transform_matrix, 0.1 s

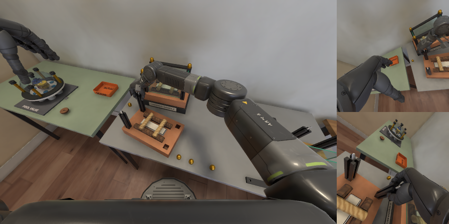R 550 168 175, 1 3 -100, 43 90 3, 20, tips 14 28 124, 21 63 126, 4 63 125, -12 56 121, -28 57 109. L 372 359 472, 0 0 -100, -100 0 0, 96, tips 15 12 123, 21 -106 124, 4 -106 125, -13 -107 122, -28 -104 102. Base. Head 0 51. Camera 70 3 650, 62 0 -79, 0 -100 0
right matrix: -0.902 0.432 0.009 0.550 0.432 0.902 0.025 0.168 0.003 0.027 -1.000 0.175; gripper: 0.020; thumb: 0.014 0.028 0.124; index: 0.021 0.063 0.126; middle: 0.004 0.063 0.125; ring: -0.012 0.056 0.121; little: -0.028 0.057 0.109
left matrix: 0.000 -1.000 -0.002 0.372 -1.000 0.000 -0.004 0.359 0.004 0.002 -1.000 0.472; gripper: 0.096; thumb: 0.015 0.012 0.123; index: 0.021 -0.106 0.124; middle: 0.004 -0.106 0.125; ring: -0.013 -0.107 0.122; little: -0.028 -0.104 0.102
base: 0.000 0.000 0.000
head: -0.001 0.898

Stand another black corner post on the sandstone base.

right matrix: -0.902 0.432 0.011 0.550 0.432 0.902 0.026 0.169 0.001 0.028 -1.000 0.168; gripper: 0.005; thumb: 0.017 0.050 0.117; index: 0.020 0.047 0.120; middle: 0.004 0.057 0.123
left matrix: 0.000 -1.000 -0.003 0.372 -1.000 0.000 -0.005 0.359 0.005 0.003 -1.000 0.472
head: 0.000 0.897
